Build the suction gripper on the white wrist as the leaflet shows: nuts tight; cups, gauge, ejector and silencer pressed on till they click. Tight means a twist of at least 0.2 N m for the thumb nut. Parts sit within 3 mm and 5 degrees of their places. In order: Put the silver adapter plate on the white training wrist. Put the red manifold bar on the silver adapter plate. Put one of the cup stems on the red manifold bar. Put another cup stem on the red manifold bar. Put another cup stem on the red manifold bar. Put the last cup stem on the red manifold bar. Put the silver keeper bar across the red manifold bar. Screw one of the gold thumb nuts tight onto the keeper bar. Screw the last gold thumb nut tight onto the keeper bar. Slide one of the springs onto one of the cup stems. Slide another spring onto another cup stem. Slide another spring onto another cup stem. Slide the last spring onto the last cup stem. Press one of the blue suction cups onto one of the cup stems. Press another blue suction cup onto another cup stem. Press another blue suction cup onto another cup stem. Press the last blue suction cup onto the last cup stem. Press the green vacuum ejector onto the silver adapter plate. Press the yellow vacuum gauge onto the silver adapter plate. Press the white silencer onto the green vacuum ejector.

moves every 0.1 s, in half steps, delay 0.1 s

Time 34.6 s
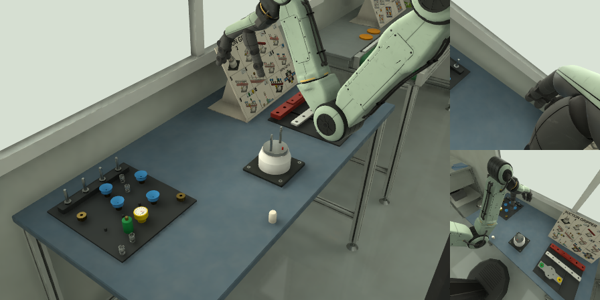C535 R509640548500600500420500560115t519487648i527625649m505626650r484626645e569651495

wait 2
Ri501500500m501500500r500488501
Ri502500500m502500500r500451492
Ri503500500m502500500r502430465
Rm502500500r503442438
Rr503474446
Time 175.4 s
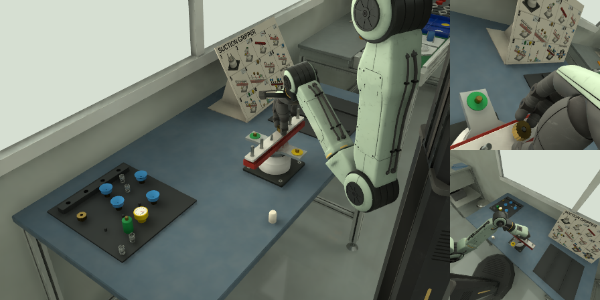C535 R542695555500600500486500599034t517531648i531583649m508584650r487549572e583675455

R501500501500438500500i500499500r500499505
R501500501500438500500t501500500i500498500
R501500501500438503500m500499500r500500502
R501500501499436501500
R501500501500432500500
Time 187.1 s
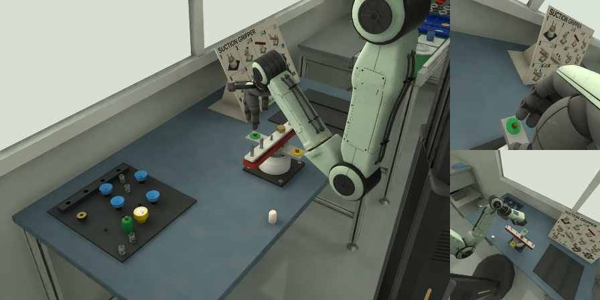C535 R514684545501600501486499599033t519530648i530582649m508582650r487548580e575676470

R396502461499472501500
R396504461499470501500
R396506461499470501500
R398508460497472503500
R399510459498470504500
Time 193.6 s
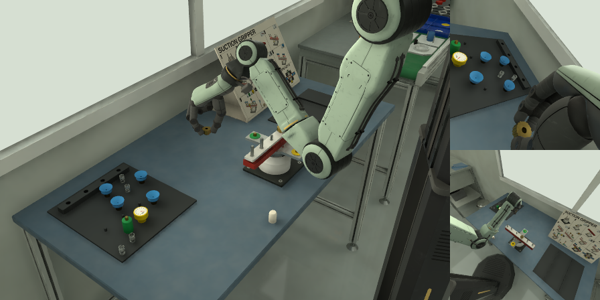C535 R488684539499600500400499502017t519538648i531574649m508575649r487552568e563673486

R525494516
Rt502514496m500493497r500500499
Rt502510497i499495498m500495498
hold
Ri499495499
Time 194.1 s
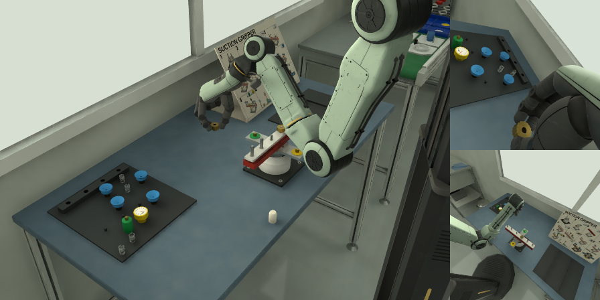C535 R491683541500600500400500501018t519538648i531575649m508575649r487552567e564673487

B494500500
B482500500
B469500501
R510494499 B461500502
B459500501
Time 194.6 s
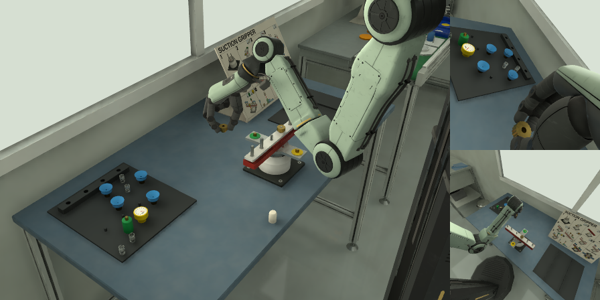C535 R503684538500600500400500502018t520538648i531575650m508575649r487552567e575673485

B465500501
B478500501
hold
hold
hold
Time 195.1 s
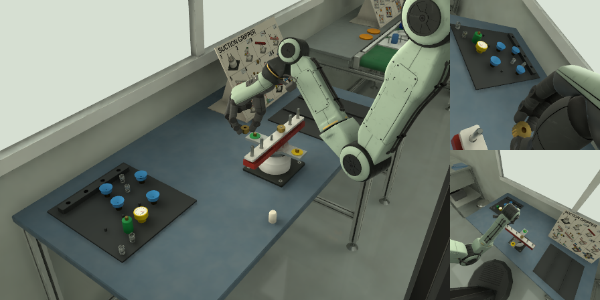C535 R512683536500600500400500501018t520538648i531575650m508575649r487552567e585673483

hold
hold
hold
hold
hold
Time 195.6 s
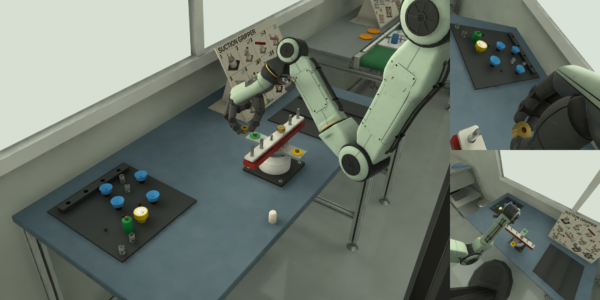C535 R513683536500600500400500501018t520538648i531575650m508575649r487552567e585673483

hold
hold
R519490515500498500500
R539484532500496500500
R561494539500494500500
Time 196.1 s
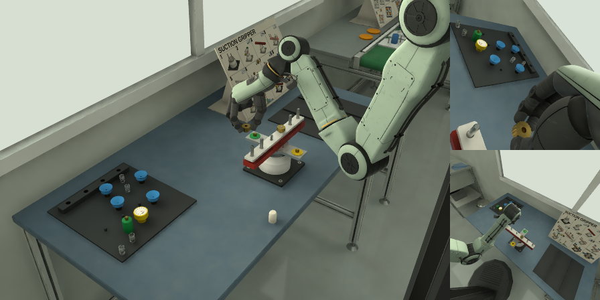C535 R517682539500600500400500500018t520538648i531575650m508575649r487552567e585673485

R579512534500494500500i499493498
R577522520500494500500t501513497i499492498
R565526507t501514496m499493498
R540526500500498497500t502515495i498492497
R514522498t502516495i498491497m500492497
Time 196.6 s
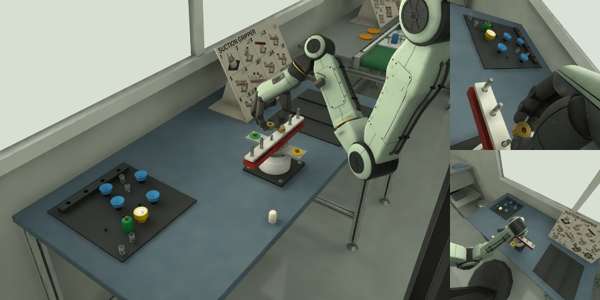C535 R534687544499600500400499496017t519538648i531574650m508575650r487552567e592674482

R501512499m500492497
hold
hold
hold
R499504501500498500500
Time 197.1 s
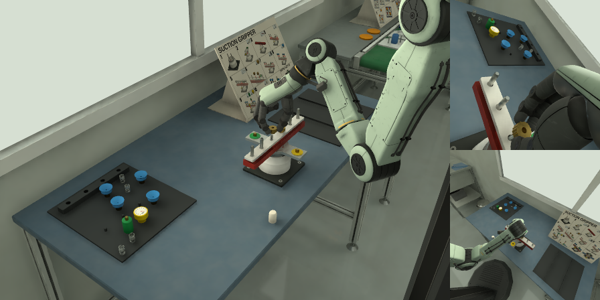C535 R535689544500600500400500495017t519538648i530574649m508575650r487552567e592674482

R497510503
R499512501
R499514499503500500500
R499516499
R500516500500500500500
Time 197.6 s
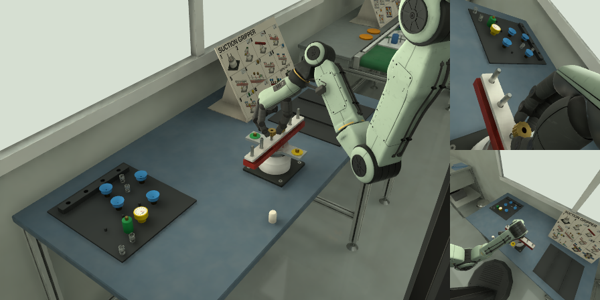C535 R534692544500600501400500494017t519538648i530574649m508575650r487552567e593674480

R500510500
R500506500
R500504500
hold
hold
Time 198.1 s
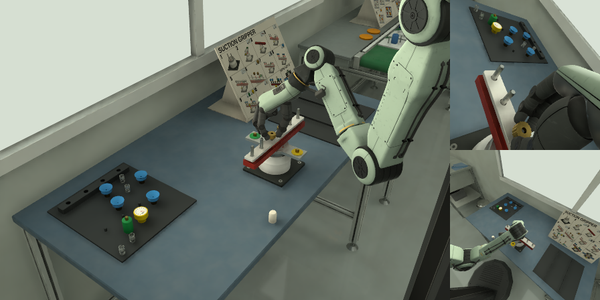C535 R534694544500600501400500494017t519538648i530574649m508575650r487552567e593674479

R500502500t501508498i499495499m500496499
Rt500501500i500500501m500499500
R497502500t500499500i500501500m500501500
R494504500497500500500
R492502499t500500499i500501500m500501500
R486500496t500500499i500502500m500502500
R481500482t500498500i500505500m500505500r500500501
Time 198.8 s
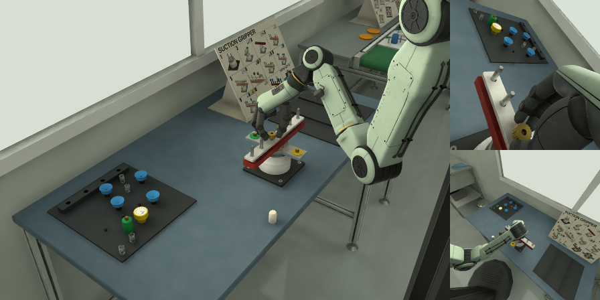C535 R533694544500600500400500495026t519531649i531576650m508576650r487552567e592674480

R473500470t501497500i500507500m500507500r500498506
R462500475
R458500492t502503499r500499506
R462500515t500506499r500499506
R473500532t498506499i500501500r500499506
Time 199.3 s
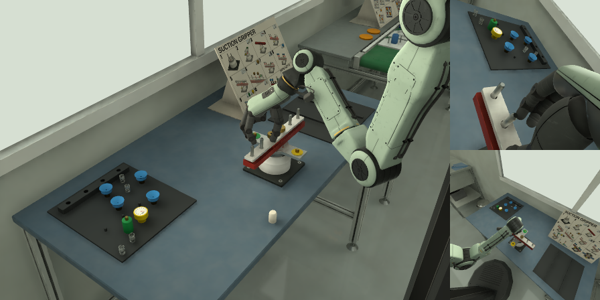C535 R524695540501600499400501494038t525526649i531583650m508583650r487550575e591674480

R493498544t494505499r500499504
R513500545501500501500t490501500r500499502
R532502530t489494501
R543502510t492489502
R542502487t497487502
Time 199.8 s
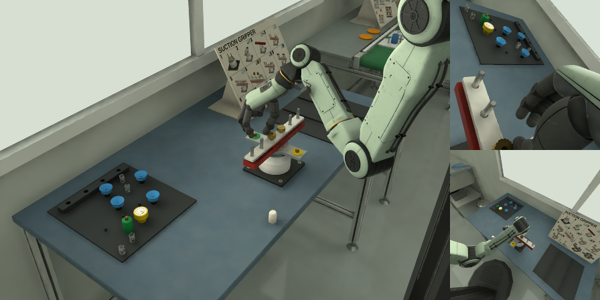C535 R527694548500600500400500495029t515535647i531584650m508583650r487548579e590673484

R530502468t501489502
R508502458t503494501
R485500462t504498500
R469500477t504501500
R461500495t504504500
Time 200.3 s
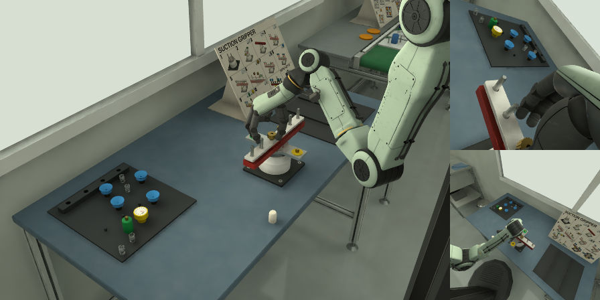C535 R528695540500600500400500495044t519520649i531584650m508583650r487548579e592675477

R464500516t502507500
R473500532t499509499
R493500544t494509499
R514500546t490505499
R533502535t487498500
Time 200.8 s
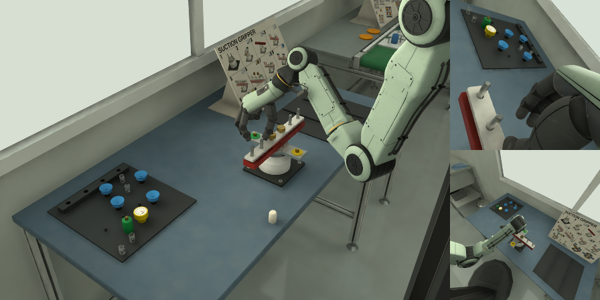C535 R523694546500600500400500495025t526539647i531584650m508583650r487548579e589673484

R545504514t489490501
R542502487t494486502
R532500466t498486502
R508502458t503491502
R487502461t505496501
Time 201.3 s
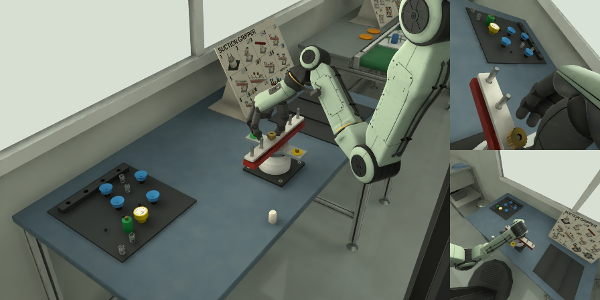C535 R531694544500600500400500495039t512525648i531584650m508583650r487548579e592674481

R470502478t505500501
R462500496t505504500
R464500516t503507499
R471500531t499511499
R492500542t494512499
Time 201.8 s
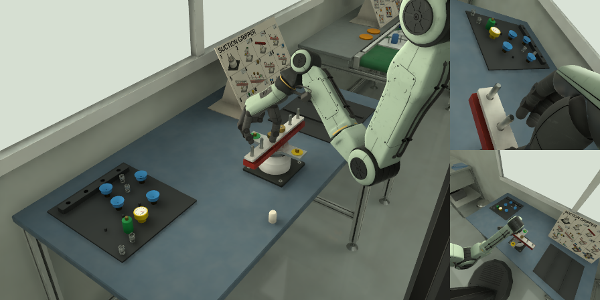C535 R523695542500600499400500495043t530521649i531584650m508583650r487548579e590674481

R511500546t491510499
R530500537t485504499
R544504517t485494500
R544504493t489486502
R534504469t495482503
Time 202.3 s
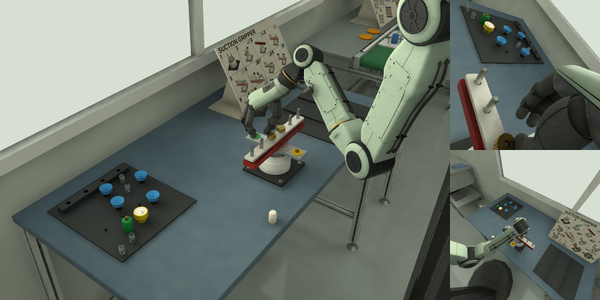C535 R529694548500600500400500495026t512538646i531584650m508583650r487548579e591674483

R510502457t501486503
R487500458t506492502
R470500476t507498501
R462502494t508504500
R462502515t506509500
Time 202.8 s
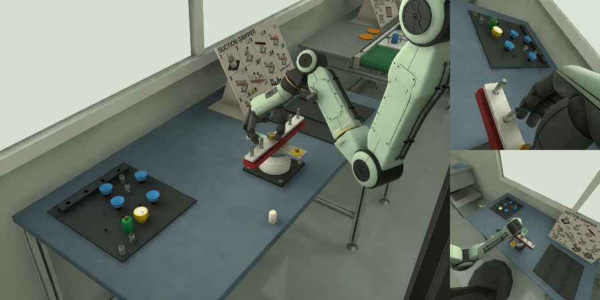C535 R526695540500600500400500495049t519516650i531584650m508583650r487548579e592675478

R470500532t502513499
R490500543t496514499
R511500546t492512498
R530500537t485506499
R544504517t486495501
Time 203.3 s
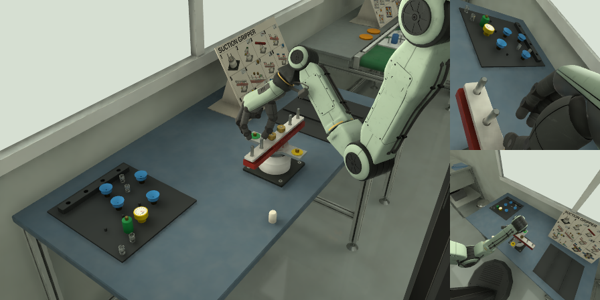C535 R524694547500600500400500495021t526543645i531584650m508583650r487548579e589673484

R546504491t488487502
R536504468t494482504
R513504454t501482503
R490502455t506490502
R469500471t509497501
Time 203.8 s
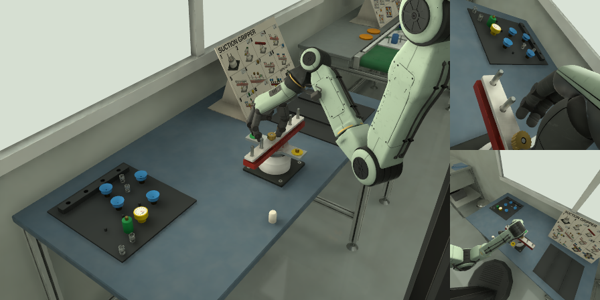C535 R530695541500600500400500495043t512521649i531584650m508583650r487548579e593675477

R458502492t508503501
R459500517t506507500
R471500537t502510499
R493500546t496510499
R516500548t491507499
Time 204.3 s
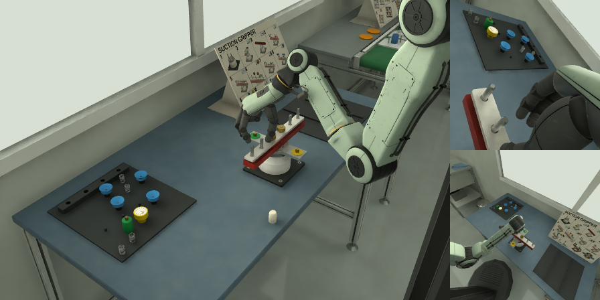C535 R522695544500600500400500495033t530532648i531584650m508583650r487548579e589674483

R536502535t489499500
R547502514t489492501
R548502487t493488502
R536502468t498487502
R519502473t503491502
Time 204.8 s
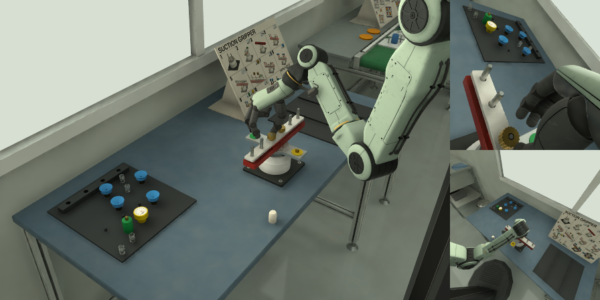C535 R531695545499600500400499495036t513528648i531584650m508583650r487548579e592674481

Rt504495501
Rt504501500
Rt503504500
hold
Rt501502500
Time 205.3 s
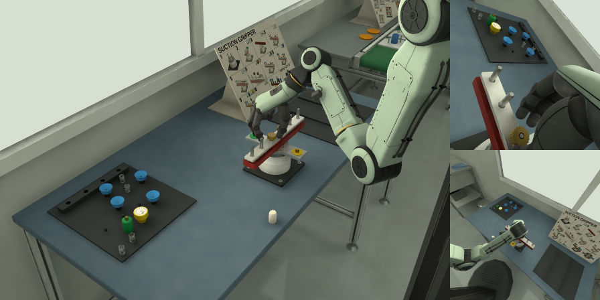C535 R532695544500600500400500495037t519527649i531584650m508583650r487548579e593674480

R495500488
R486500472
R473500470t501502499
R460500482t501504499
R457500503
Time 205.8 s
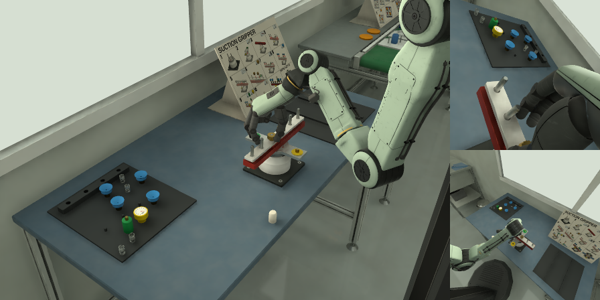C535 R527695539500600500400500495038t521526649i531584650m508583650r487548579e592675477

R464500526t499505499
R483500542t497503500
R506500549t495501500
R526500538t494497500
R543502518t495494501
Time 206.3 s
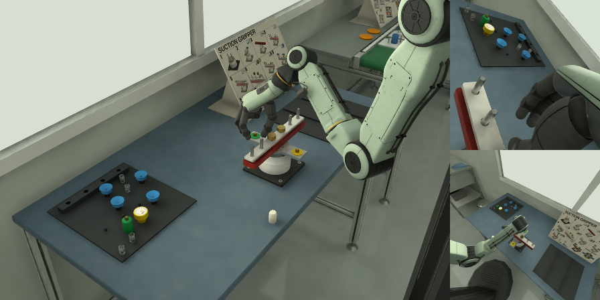C535 R524695548500600500400500495028t520536647i531584650m508583650r487548579e589673485

R547502496t497491501
R538502474t500491502
R528502465t503493502
R516500470t504497501
R511500488t503500500
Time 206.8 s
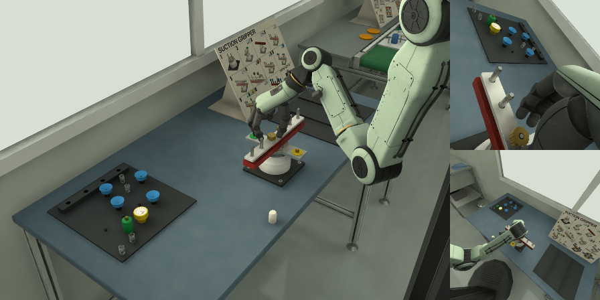C535 R533695543499600500400499495039t517526649i531584650m508583650r487548579e593675478

R512500508t502502500
R512500513t501507500i500497500m500497500
R507500507t501510500i500493500m500493500
R501500501500502500500t500512499i500490500m500490500
Rt500506500i500495500m500495500
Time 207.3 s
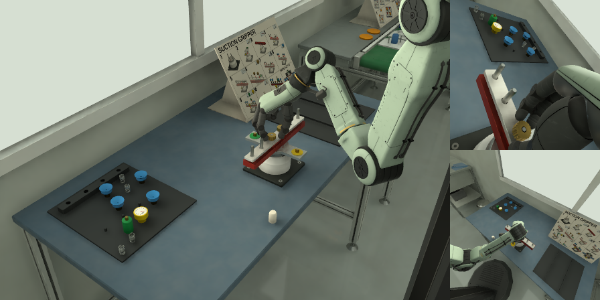C535 R535695544499600500400499495023t520535649i531578650m508578650r487548579e593675479

Rt500505500i500499500m500501500
Rt501505498i499496499m500495498
R503500500500502500500t502519493i498489496m500488495r500501497
Rt503529488i498482494m499482493r500500496
R500500500500506500500t503532487i497481494m499481492
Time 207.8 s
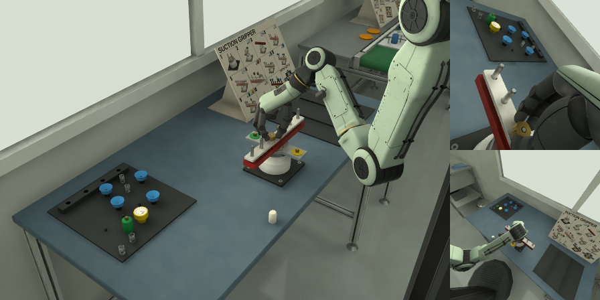C535 R535695544499600500400499496016t520540648i531575650m508576650r487549577e593675478

R501500499500512500500t504534485i497481493m499481491r500500497
R501500499500524500500t503528489i497485495m499485494r500500497
R501500499500540500500t503524491i498487495m499487494r500500497
R501500499501552499500t504526490i498486495m499486494r500501497
R500500497501554499500t505527489m500485493r500501497
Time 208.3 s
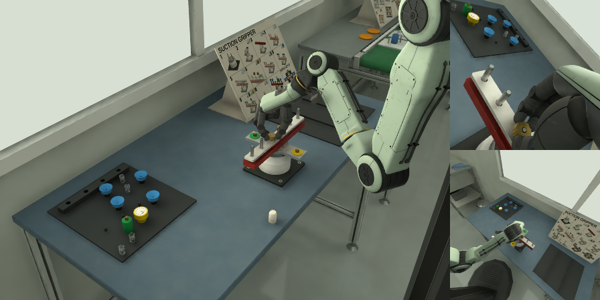C535 R534695544500600500403500526015t517540648i531574650m507575650r487549572e596676471

R500500500500554500500i497485495r500501497
R500500500500554500500i497486495r500501497
R500498500500556500500t508526490i497487495
R500498500500556500500
R500500500501554499500i497488496r500502499
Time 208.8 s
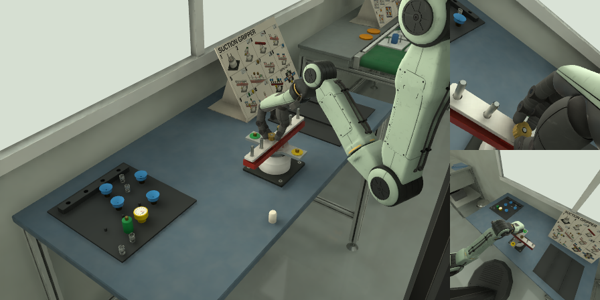C535 R534695544500600499429500571015t515540647i532572649m508576650r487550568e600676461

R503498500501554499500t511526490
R503498500500556500500
R501500501500556500500t513525491
R503500500501556499500
R503498500499556499500
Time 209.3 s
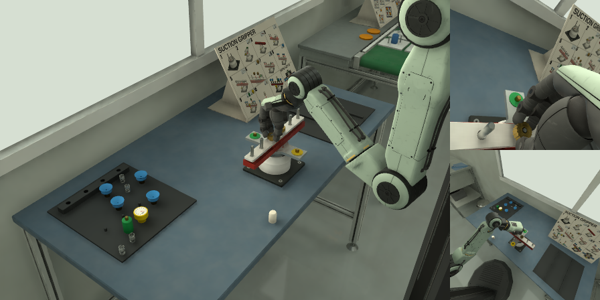C535 R534695544499600500473499596015t512541647i533572649m508577650r487552567e601676461

R501498501499550499500t516524491
R497500497500538500500t516523492i496485495m499488496
R497498497500524500500t517523492m499490496
R496498498499512499500i496486495m500491496
Rt512522492m500491496
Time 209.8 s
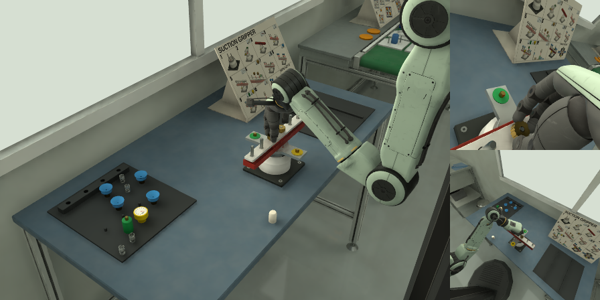C535 R534695544500600501503499600015t519540648i533575650m507573649r487552567e598676464

Rt510522492
hold
Rt505511497i497493498m500495498
Rt500499500i501500500m501500500
Ri500501500
Rm500501500
Rt501500500i499501500
R499500499t501499500i500501500m500501500
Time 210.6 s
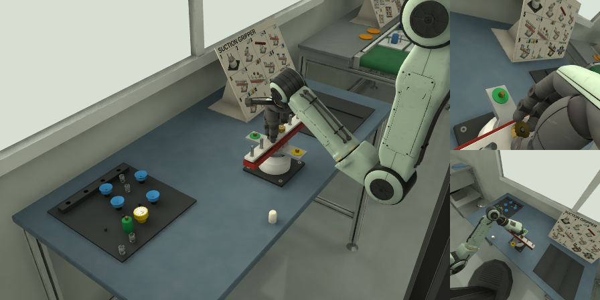C535 R534695544500600500504500600020t519538648i533577650m507576650r487552567e597676465

R500500500500484500500t501495500i500505500m500504500r500500501
R501502499500454500500t501490500i499508499m501509499r500498505
R504502499500436500500t500492500i498506499m501509499r500499506
R503498500500432500500t500496500m501504500r500499506
R501498501500434500500i499500500r500499506
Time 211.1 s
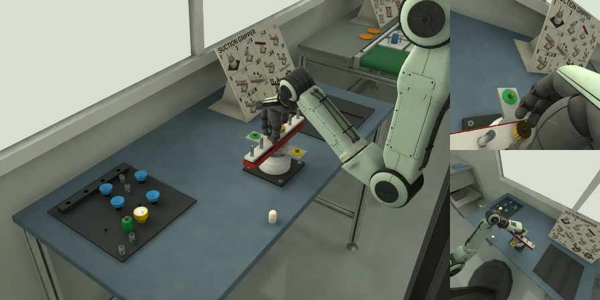C535 R534695544500600500468500595037t519529648i531584650m508585649r487551573e601676461

R501500501501436501500m500498500r500498505
R501502501500436503500m500499500r500498504
R503500500499434501500
R503498503500432500500
R501500504500430500500r500500501
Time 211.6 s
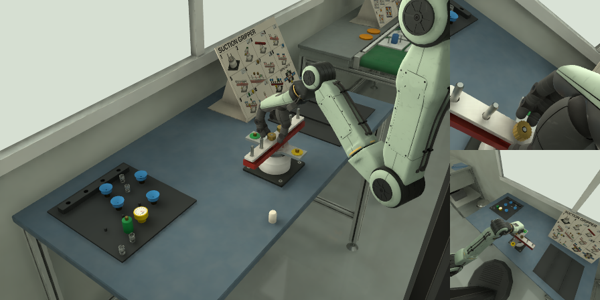C535 R534695544500600500418500557036t519528648i531584650m508584649r487548579e599676464

R501502501500430500500
R501500501499430499500
R501498501497434500500
R500498503497460500500
R500500500499486499500
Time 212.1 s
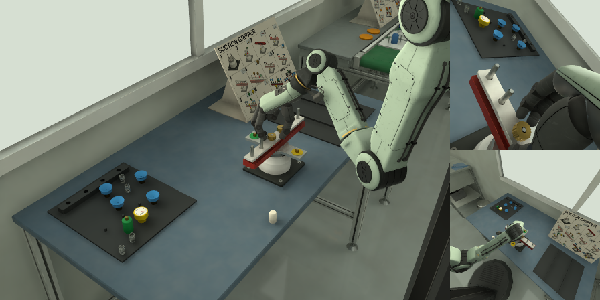C535 R535695544499600501400499497036t519528648i531584650m508584649r487548580e593675479

hold
hold
R492500499
R482502497
R477502483
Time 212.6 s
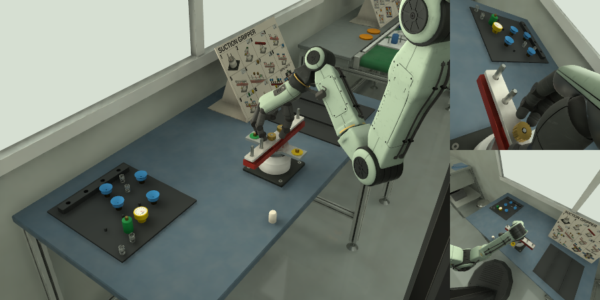C535 R533695544500600500400500494036t519528648i531584650m508584649r487548580e593674479

R474500467
R465498472
R457500490t500504500
R459500517t499504500
R474500537t498503500
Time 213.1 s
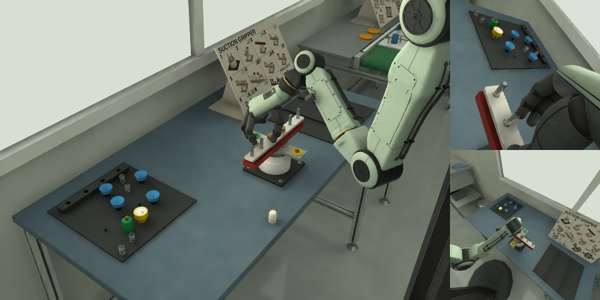C535 R524695539500600500400500495037t521528649i531584650m508584649r487548580e591674479

R496500547t496502500
R517502544t494499500
R537502526t495495500
R546500507t496492501
R544502483t500491501
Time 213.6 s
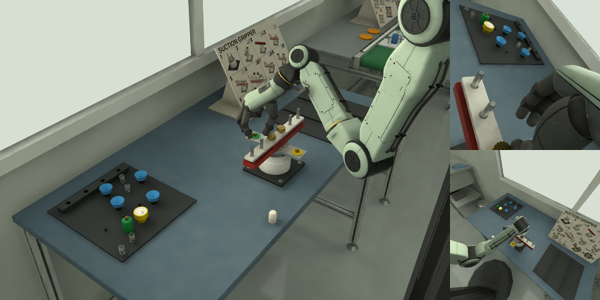C535 R526695549500600500400500495031t516534648i531584650m508584649r487548580e590673484

R533502468t502493501
R520500466t504496501
R511500477
R511500498t502502500
R513500515t501504499i500499500m500499500
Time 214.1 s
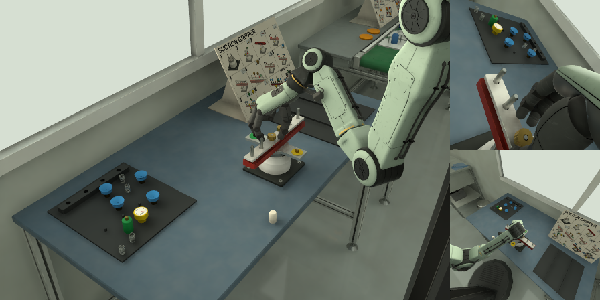C535 R533695542500600500400500495040t518525649i531584650m508584649r487548580e593675478

R509500513t501508499i500496500m500495500
R503500503500502500500t501509500i500493500m500492500
Rt500511500i500490500m500490500
R499500499500502500500t500501500i499500500m500499500
Rt501509496i499497498m500496497r500500498
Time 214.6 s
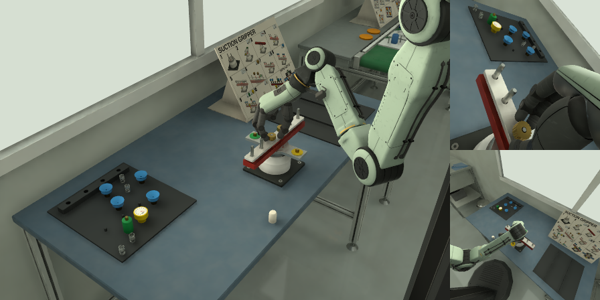C535 R534695544500600500400500496021t520537649i531576650m508577650r487548580e593675479

Rt503522491i499491496m499490494r500500496
R503500500500502500500t503523492i499489497m499488495
Rt502520494r500500496
R499498499500508500500t501519494i498489497m500488496r500500497
R499498499500518500500t501520493i498488496r500500497
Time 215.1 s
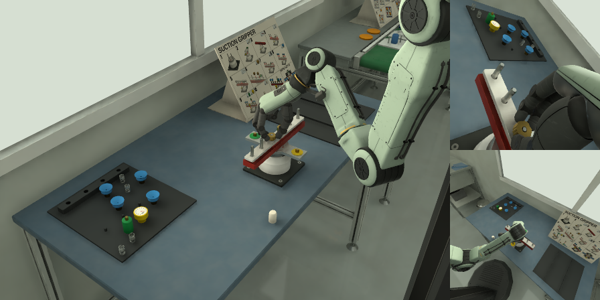C535 R535695544500600500400500498017t520540647i530576649m507576648r487548575e594675478

R501498499500532500500i498488497m500488496r500501497
R501498499500546500500
R500500500500554500500t504521493r500501497
R500500500500556500500t507525491i498488496m499485494r500501497
R501500501501554499500t509529489i498487495m499483493r500501497
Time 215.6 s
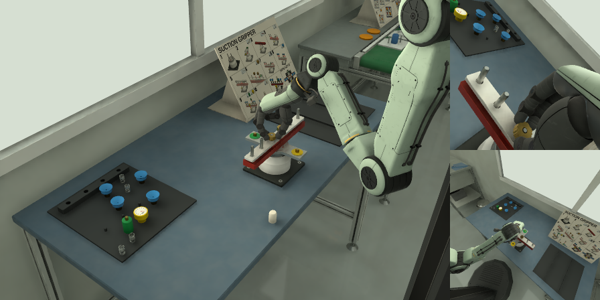C535 R534695544500600499405500531016t515540647i530573649m508577649r487550571e597676470

R501500501501554499500t512532487i498486495m499480491r500501498
R501500501501556499500t514532487i497487495r500502499
R503498503501558499500t517532487
R504498502500558500500t519532487m498479491
R505500503500556500500
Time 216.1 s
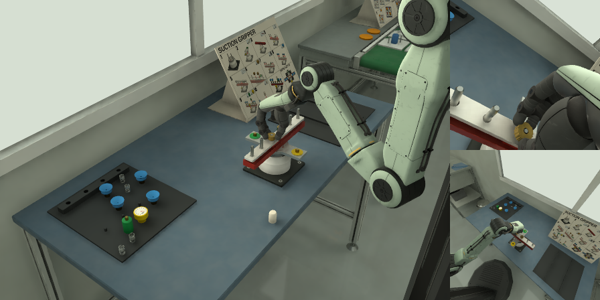C535 R533695543500600499436500577014t514541647i531570648m508579650r487552568e601676460

R505500506501556499500t512530487i497490496m499478490
R508500506501558499500t503528488i497489496m500474489
R512498505499558499500t494520491i498490496m501478491
R514502498497556497500t492511495m501481492
R513502494499546496500t491508497i499489496m500482493
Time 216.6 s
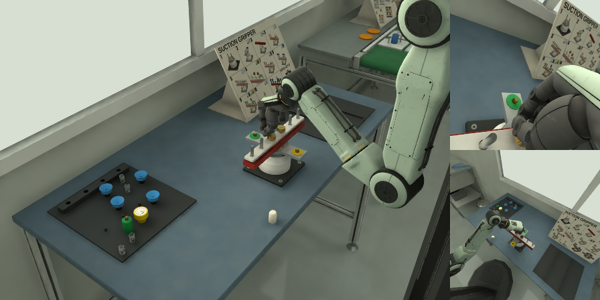C535 R532695544498600500483500599000t532560640i529568648m508574650r487552568e599676463

R515502492499532496500t491506499i499490497m498483494
R515504492497518497500t490502500i499491497m498484494
Rt490499501i499493497m499486494
Rt488495503i500494498m500489495
Rt488492504i500496499m500490496
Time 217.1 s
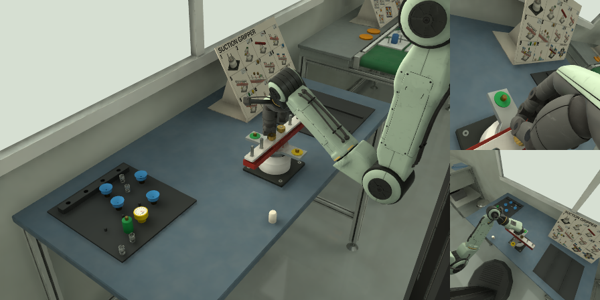C535 R532694545499600501503499600000t534559641i530570649m508575651r487552568e597676465

Rt491491505i500496499m499491497
R512504492t490486505i500500499m499495497r500498502
Rt489476507i500507500m500503499r500497507
Rt488470507i500512500m500508499r500499508
R510508491t487468507m500509500r500499507
